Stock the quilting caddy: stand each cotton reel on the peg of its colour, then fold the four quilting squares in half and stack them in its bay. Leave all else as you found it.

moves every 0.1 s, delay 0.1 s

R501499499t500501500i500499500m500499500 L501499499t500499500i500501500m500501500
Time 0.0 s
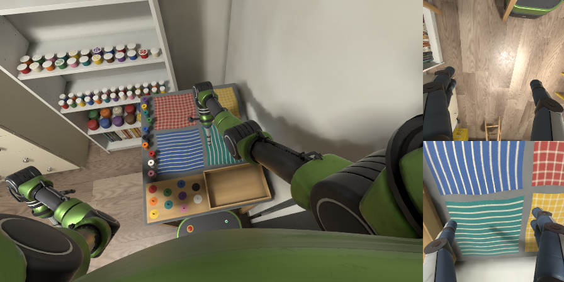C564 R494718369500600500481500598126t500425646i512574647m488574647e525633313 L345719271500600500519500402126t500575645i512426647m488426647e417653248

R500499500501498502500t500509500i500491500m500491500 L499498501501498502500t500491500i500509500m500509500
R499499502503495504500t500512500i500488500m500488500 L497497505503495505500t500488500i500512500m500512500
R497499503504492507500t500511500i500489500m500489500 L494495508504492508500t500489500i500511500m500511500
R496499504505490508500t500510499i500490499m500490499 L493494510505490509500t500489500i500511500m500511500
R496499504506489508500t500511500i500489500m500489500 L491492511506488510500t500489500i500511500m500511500
R496498503506488508500t500511500i500489500m500489500 L491492512506487510500t500489500i500511500m500511500
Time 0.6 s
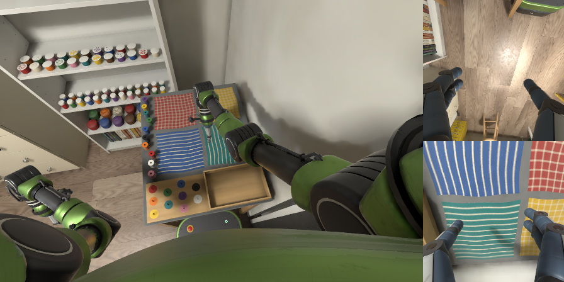C564 R493718370494600503474496597104t500438646i512560647m488560647e527635311 L343718274493600503526505404105t500562646i512440647m488440647e418654248

R496497503506487508500t500512500i500488500m500488500 L490491512507486511500t500489500i500511500m500511500
R495497503506486509500t500511500i500489500m500489500 L491490512507486511500t500489500i500511500m500511500
R495496503506486509500t500511500i500489500m500489500 L491489512507485511500t500489500i500511500m500511500
R496495502506485509500t500504500i500497500m500497500 L491488512507484510500t500497500i500502500m500502500
R496494501507484508500t500516498i500488499m500488499 L491487511507483510500t500485498i500511499m500511499
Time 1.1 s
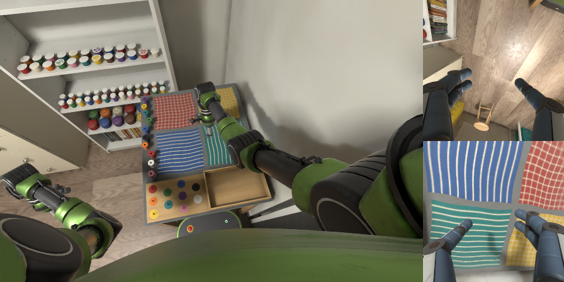C564 R490718372481598509459484590071t500455646i512543647m488543647e529639307 L338714279477597509542518411072t500545646i512456647m488456647e419654248

R497493500507484508500t500502500i500498500m500498500 L491486511508483510500t500498500i500502500m500502500
R497493499507483508500t500515497i500487498m500487498 L492486511508483510500t500485498i500513499m500513499
R497492499507483508500t500496500i500502500m500502500 L492485510509482510500t500503500i500499500m500499500
R498492498508482508500i500502500m500502500 L493485510509481509500i500499500m500499500
R499491497508481507500t500493501 L494484509509480509500
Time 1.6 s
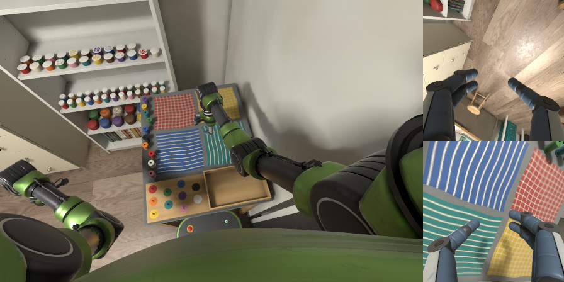C564 R488715373468594512442471576048t500468644i512533646m488533646e531643302 L334709284461592511558534426050t500533645i512466646m488466646e420654248

R500490495508480506500 L495483509509480508500
R500489494508480506500 L496483508510479508500
R501489493508480506500 L497483508510479507500
R502488492508480505500 L499483507510479506500
R504488491508479504500 L500482506510479506500
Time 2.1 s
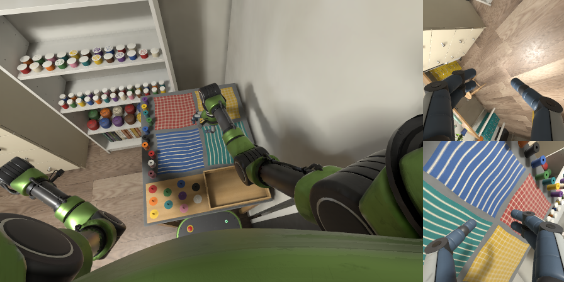C564 R487711371456589511427457554060t500461645i512538646m488538646e534647296 L331703288448585510572549451060t500539645i512462647m488462647e422655247

R505487490508479504500 L501482506510478505500
R506487489508478503500 L502482505510478504500
R507487488508478502500 L503482505511478503500
R508487488508478502500 L505483504511478502500
R509487487508478501500 L507484504511477502500
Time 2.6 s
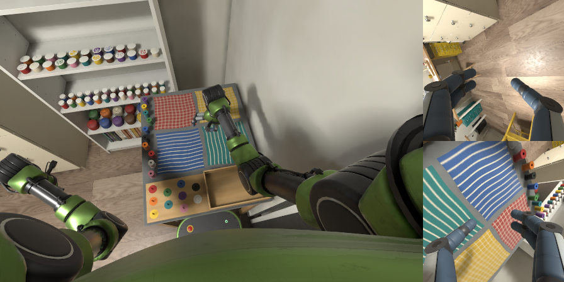C564 R488706368449586507418449525060t500461645i512538646m488538646e537651289 L330696290440580504578559481060t500539645i512462647m488462647e423655247

R510486486508478501500 L509484504511477501500
R512486485508478500500 L511485504510478500500
R513486485508478499500 L512485504510478499500
R514486484508479498500 L513485504510478498500
R515486484508479497500 L514485504511478497500
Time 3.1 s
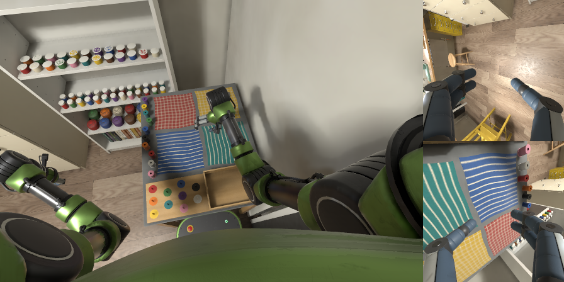C564 R492700362447585499416447490060t500461645i512538646m488538646e541654281 L334689292440580495578560519060t500539645i512462647m488462647e425656246

R516486484508479497500 L515486504511479496500
R518486483508479496500 L516487504511479495500
R519486483508479495500 L518487504510480495500
R520486484507480494500 L519487505510480494500
R520485484507480494500 L521487505509481493500
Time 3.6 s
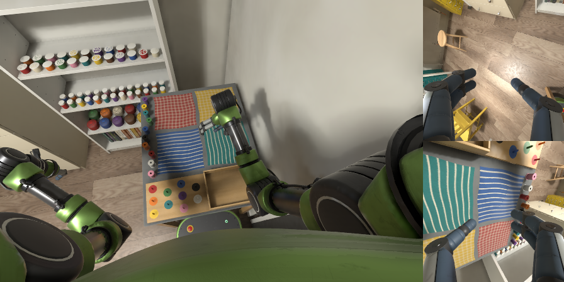C564 R498695356452588494420454463060t500461645i512538646m488538646e544656275 L339685294446583490572552547060t500539645i512462647m488462647e426656246

R520485485507481494500 L521488506509481492500
R521485484507481493500 L522488506509482492500
R522485485507482493500 L523489506509482492500
R523485485506482492500 L523488506508483491500
R523485486506483492500 L524488506508484491500
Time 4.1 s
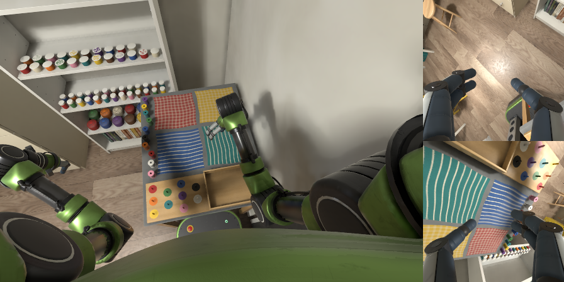C564 R507689350463593492431467436060t500461645i512538646m488538646e548658266 L349680297459590489559536572060t500539645i512462647m488462647e427656246

R523485486506483491500 L524488506508485490500
R522485487506484491500 L524488506508485490500
R523485487506485491500 L524488506507486490500
R523485487505486491500 L524488506506486490500
R523485487505487491500 L524488506506487489500
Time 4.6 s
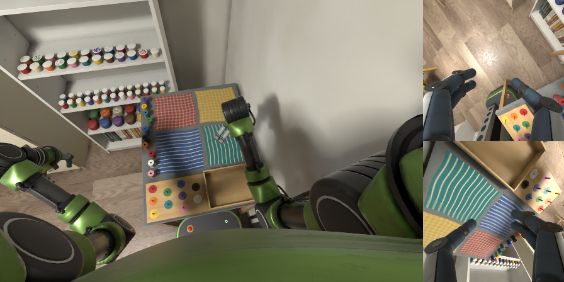C564 R515684345476597492443479420060t500461645i512538646m488538646e550658261 L357676300472596491547522585060t500539645i512462647m488462647e428656245

R522484489505487491500 L524488506506488489500
R521484489504488491500 L523488506506489489500
R520485490504488491500 L523489506505490490500
R520485490504489491500 L522489505505490490500
R520486490504490491500 L521489505504491490500
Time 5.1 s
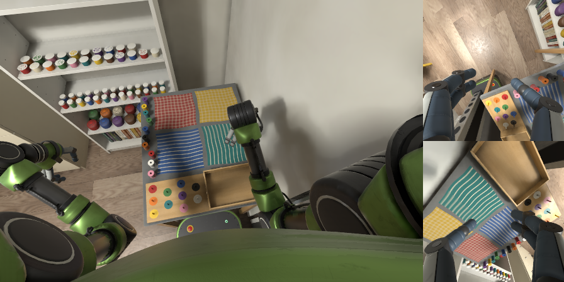C564 R524678341489599496457491410060t500461645i512538646m488538646e552658256 L367671303488599495534508594061t500539645i512462647m488462647e429657245

R519485491504491492500 L520488504504492491500
R515489492503493493500 L516491503503494493500
R509493495 L510494502
L505497501501498498500
hold
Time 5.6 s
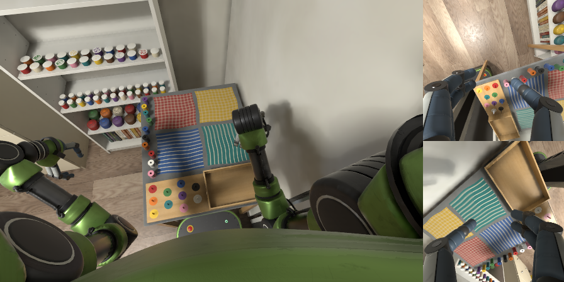C564 R531673338500600500467500406060t500461645i512538646m488538646e554658251 L374668305499600500525501597060t500539645i512462647m488462647e430657245

hold
hold
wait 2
R502499498 L501499498
L502499497
hold
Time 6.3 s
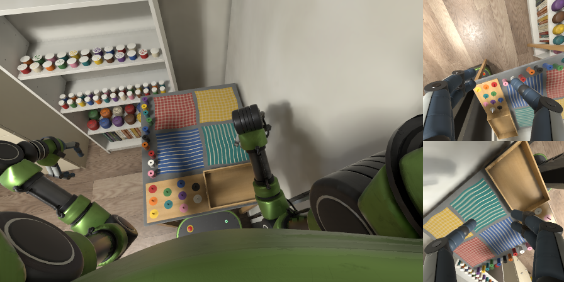C564 R531673338500600500467500405060t500461645i512538646m488538646e554658251 L375667305500600500524500597060t500539645i512462647m488462647e430657245

hold
L501499499
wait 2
B499500500
B490502500
B475506500
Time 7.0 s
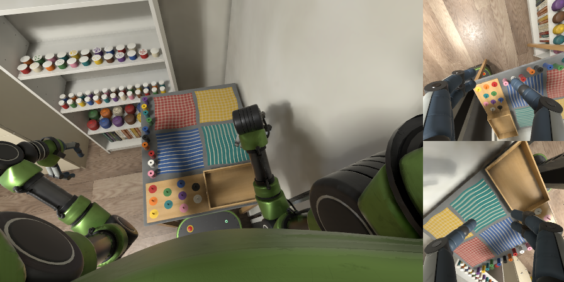C564 R531672338500600500467500405060t500461645i512538646m488538646e554658251 L375667305500600500524500597060t500539645i512462647m488462647e430657244

B461510500
L500497491 B452512499
B448513499
B452512500
R500501503 B463509500
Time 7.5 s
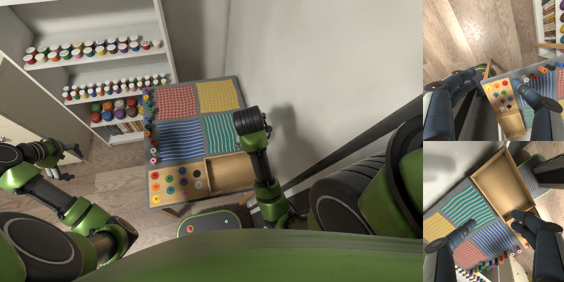C564 R537671330500600500467500406060t500461645i512538646m488538646e559658241 L380666297500600500524500597061t500539645i512462647m488462647e435656236

B480505500
B494503500
B501507500
B501517500
B499528500
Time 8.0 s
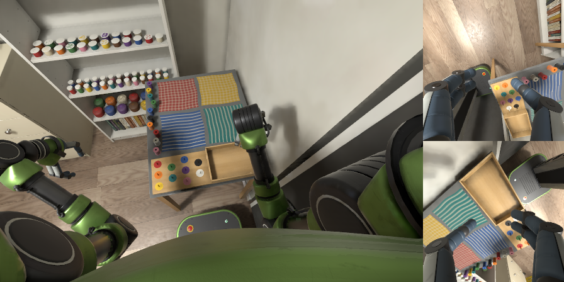C563 R532669343500600500466500406060t500461645i512538646m488538646e552654255 L375663312500600500525501597061t500539645i512462647m488462647e427653250

B497537500
B496545500
B496552500
B496557500
B497559500
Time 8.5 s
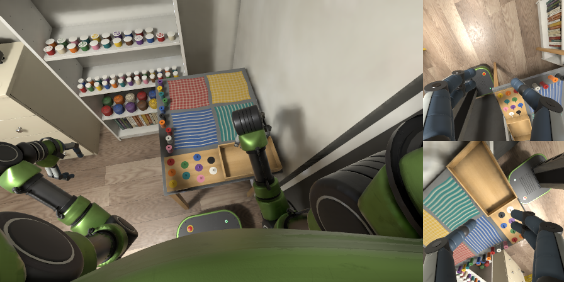C564 R527668336500600500467500406060t500461645i512538646m488538646e546654249 L370663304500600500525500597061t500539645i512462647m488462647e421653243

B497561499
B497562499
B496562500
B496559501
B496554500
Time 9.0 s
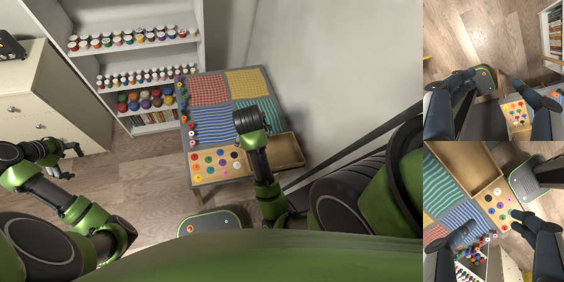C564 R528669337500600500467500406060t500461645i512538646m488538646e551655250 L372664304500600500524500597061t500539645i512462647m488462647e427653243

B497548500
B498541500
B498533500
B498524500
B499514500
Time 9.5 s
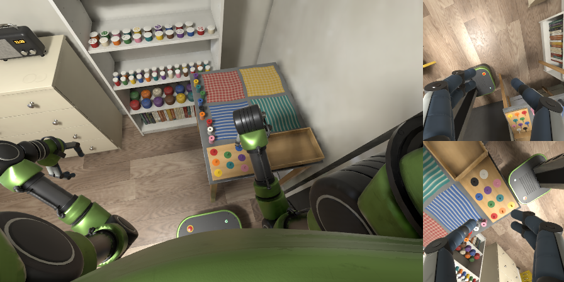C564 R532668339501600500466500406060t500461645i512538646m488538646e554654252 L374663308500600500526500597061t500539645i512462647m488462647e429652247

B500506499
B500503495
B500505489
B500510482
B500515475
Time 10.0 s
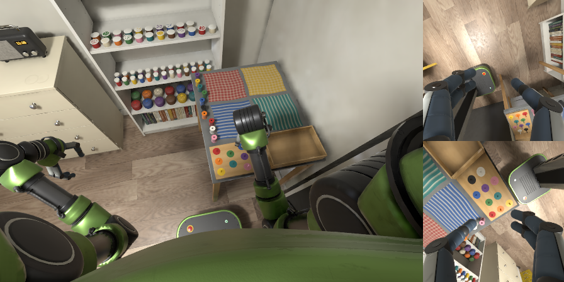C564 R534666340500600500466500406060t500461645i512538646m488538646e555652253 L377661308500600500525500597061t500539645i512462647m488462647e431651248

B501519469
B501523463
B501526456
B501529450
B502531444
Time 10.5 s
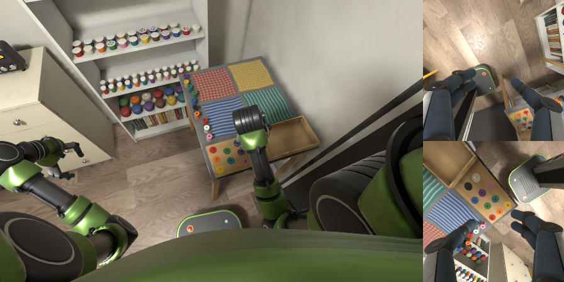C564 R532669338500600500464500407060t500461645i512538646m488538646e551655249 L374664310500600500527500596061t500539645i512462647m488462647e426653249

B502534439
B502537435
B502541431
B503543427
B503544423
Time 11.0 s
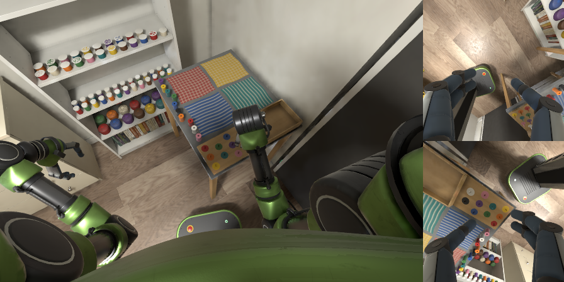C564 R535666339500600500464500407060t500461645i512538646m488538646e554652252 L377661312500600500528500596061t500539645i512462647m488462647e430651250

B504546420
B504547418
B504548416
B504548415
B504549415
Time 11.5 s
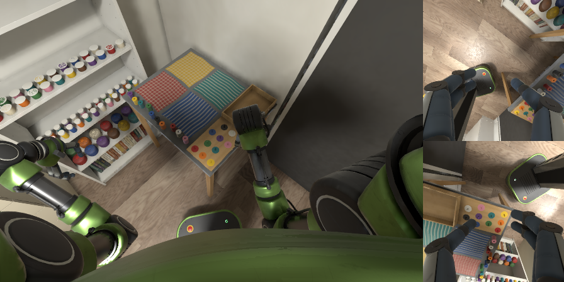C564 R528669337500600500463500407060t500461645i512538646m488538646e547655250 L370664311500600500528500596061t500539645i512462647m488462647e423653248

B504549415
B503549415
B503548416
B503547418
B504546420
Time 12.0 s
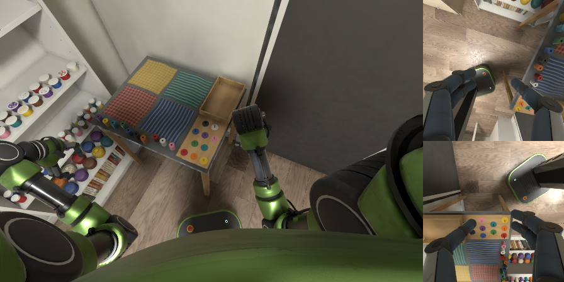C564 R533669336500600500463500407060t500461645i512538646m488538646e552655249 L375664310500600500528500596061t500539645i512462647m488462647e428654248

B504545422
B503543426
B502540430
B502538434
B502535439
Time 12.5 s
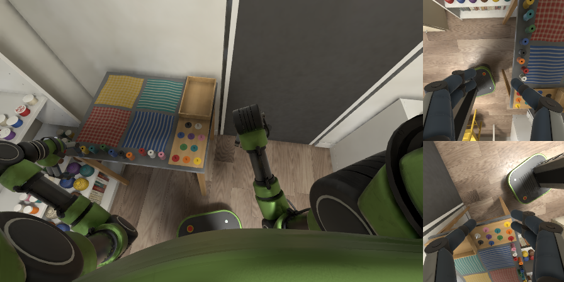C564 R531667337500600500465500406060t500461645i512538646m488538646e552653250 L374662308500600500527500596061t500539645i512462647m488462647e428652247

B502532444
B502529449
B501526455
B500522462
B500519468
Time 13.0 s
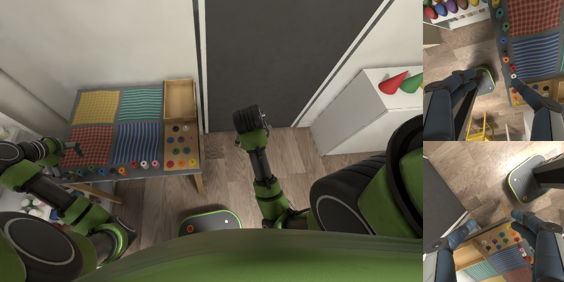C563 R535663341500600500464500407060t500461645i512538646m488538646e555649254 L377658313500600500527500596061t500539645i512462647m488462647e430648251

B501515474
B501511481
B500507488
hold
hold
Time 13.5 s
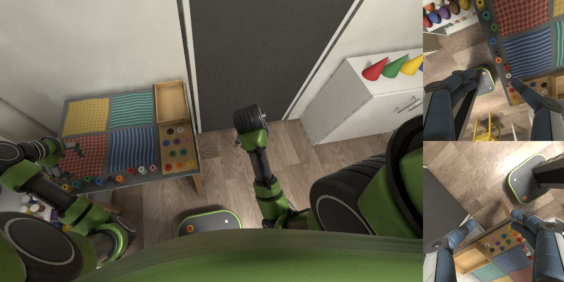C563 R533667338500600500465500406060t500461645i512538646m488538646e554653251 L376662309500600500526500596061t500539645i512462647m488462647e430652247

hold
R501501499 L502500499
R501505499e500505501 L501505499e500505500
R500511499e500512501 L500511499e500512500
R500518499e500520501 L500519499e499520501
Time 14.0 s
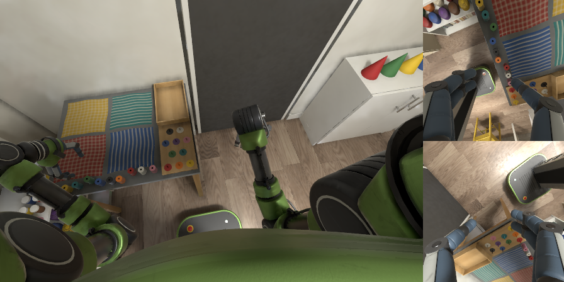C563 R532668338500600500465500406060t500461645i512538646m488538646e554653251 L375662308500600500526500597061t500539645i512462647m488462647e429652247

R501525499e500525500 L500525499e500525500
R501532499e501527498 L501531499e502528499
R501533499e501528498 L501532499e502528499
R501531499e501528499 L501530499e501528499
R501528499e500528500 L501528499e500528500
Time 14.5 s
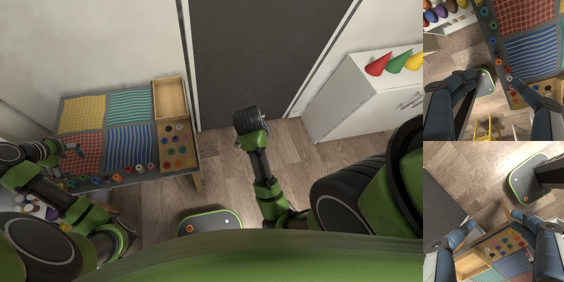C564 R532671340500600500467500406060t500461645i512538646m488538646e555655252 L376666308500600500525500597061t500539645i512462647m488462647e431654247

R501528499e500528500 L501528499e500528500
R501528499e500528500 L501528499e500528500
R501528500e500528500 L501527499e500528500
R501527500e500528501 L501527499e500528500
R500527499e500528501 L501526499e499528501
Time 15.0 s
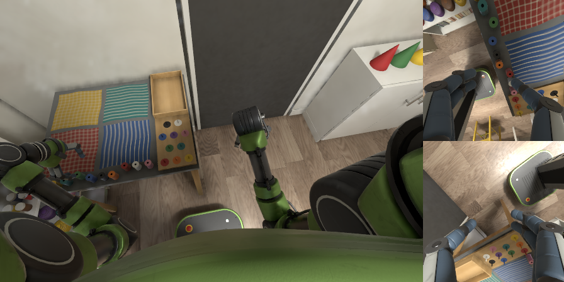C563 R532670341500600500467500405060t500461645i512538646m488538646e555654253 L375665308500600500524500597061t500539645i512462647m488462647e431653247

R500527499e500528501 L501527499e499528501
R500527499e500528500 L501527499e499528501
R501527499e500528501 L500527500e499528501
R501527499e500528501 L500526500e499528501
R501525499e499528501 L500525499e499528501
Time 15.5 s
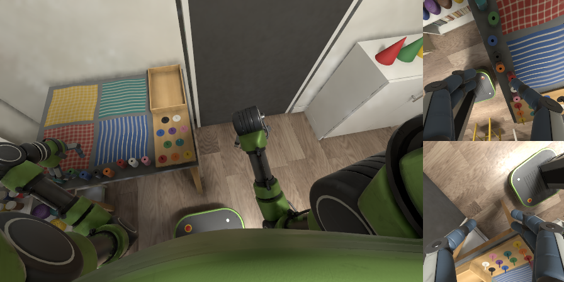C564 R532671338500600500466500406060t500461645i512538646m488538646e554655250 L375666307500600500525500597061t500539645i512462647m488462647e430654246

R501522499e499528503 L501522499e498527502
R501516499e498523504 L501516499e497522502
hold
hold
hold
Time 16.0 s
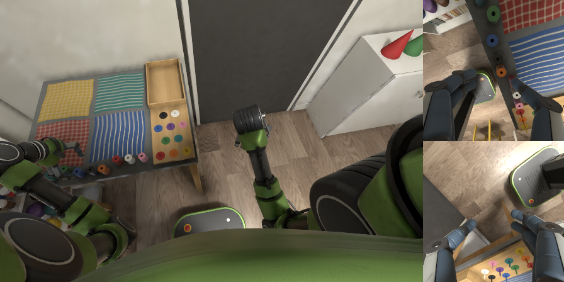C564 R529669341500600500467500405060t500461645i512538646m488538646e552655255 L373664308500600500524500597061t500539645i512462647m488462647e428654248

hold
L495501498t500496500i500504500m500504500
L488501498t500492499i500506499m500506499
L477502497t500497500i500503500m500503500
L467504496t500491499i500507499m500507499
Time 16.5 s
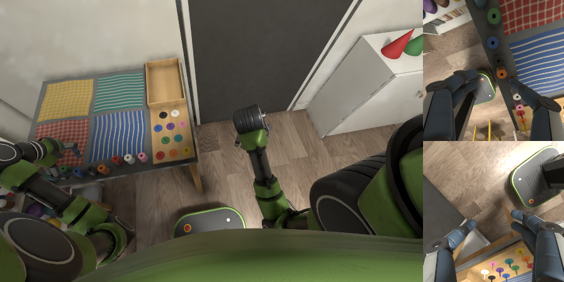C564 R529669341500600500467500405060t500461645i512538646m488538646e552655255 L370664308500600500524500597052t500535645i512466646m488466646e427653249

L458505495500499500500t500501501i500500501m500500501
L452506494
L448506494t500504501
L447506493
L446505493500499501500
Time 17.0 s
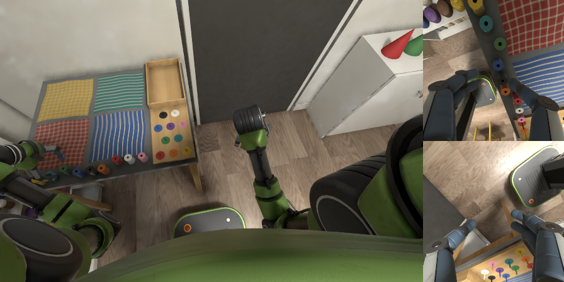C564 R529669341500600500467500405060t500461645i512538646m488538646e552655255 L350667306501600500523500597051t500535646i512466647m488466647e414650253

L446505493
L446505494
L446506494500499501500
L446506494
L447506493
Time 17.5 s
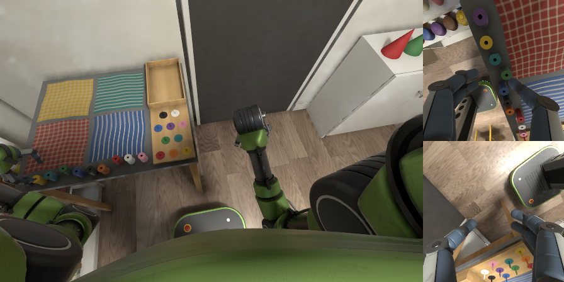C564 R529669341500600500467500405060t500461645i512538646m488538646e552655255 L330669304500600500522500598052t500535646i512466647m488466647e402645255

L447506493500499501500
L449508493
L453512494
L461515495
L471516496
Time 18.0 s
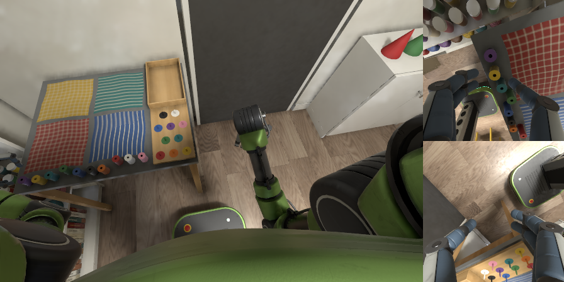C564 R530669341500600500467500405060t500461645i512538646m488538646e553655255 L308674301500600499521500598052t500535646i512466647m488466647e385633257

L480514497
L489509497
hold
hold
hold
